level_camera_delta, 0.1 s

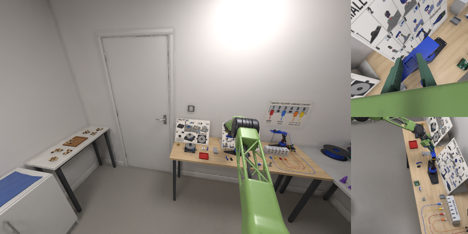R 612 746 1141, 44 76 48, 74 0 -68, 34. Base. Camera 970, 0 42 91, 100 0 0

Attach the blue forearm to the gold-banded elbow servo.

R500505500500500500467 B500500500
